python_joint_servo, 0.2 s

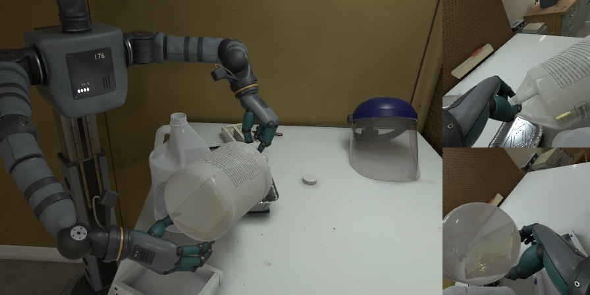R joints 81 18 -133 31 -146 -54 -19, 606 -41 134, -23 95 -23, 95 17 -27, 73, tips 14 3 125, 21 91 125, 4 90 125, -12 91 122, -27 92 108. L joints 86 53 -78 98 64 -71 70, 550 189 209, 4 -27 -96, -96 -29 4, 0, tips 15 -41 122, 17 -49 122, 6 -45 63, -10 -43 55, -22 -42 51. Torso joints 789. Camera 1076 -379 643, -66 58 -48, 66 75 1
right.servo_j([1.407, 0.319, -2.323, 0.546, -2.552, -0.951, -0.335])
right.gripper.move(0.073)
right.move_thumb(0.014, 0.003, 0.125)
right.move_index(0.021, 0.091, 0.125)
right.move_middle(0.004, 0.090, 0.125)
right.move_ring(-0.012, 0.091, 0.122)
right.move_little(-0.027, 0.092, 0.108)
left.servo_j([1.499, 0.921, -1.359, 1.712, 1.109, -1.237, 1.216])
left.gripper.move(0.000)
left.move_thumb(0.015, -0.041, 0.122)
left.move_index(0.017, -0.049, 0.122)
left.move_middle(0.006, -0.045, 0.063)
left.move_ring(-0.010, -0.043, 0.055)
left.move_little(-0.022, -0.042, 0.051)
torso.move(0.789)

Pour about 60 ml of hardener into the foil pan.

right.servo_j([1.419, 0.321, -2.329, 0.572, -2.551, -0.925, -0.325])
right.move_thumb(0.025, 0.003, 0.124)
right.move_index(0.021, 0.090, 0.125)
right.move_middle(0.004, 0.091, 0.125)
right.move_ring(-0.012, 0.092, 0.122)
right.move_little(-0.027, 0.093, 0.108)
left.servo_j([1.504, 0.909, -1.367, 1.723, 1.087, -1.248, 1.223])
left.move_thumb(0.028, -0.080, 0.098)
left.move_index(0.023, -0.026, 0.111)
left.move_ring(-0.010, -0.043, 0.056)
left.move_little(-0.021, -0.041, 0.051)
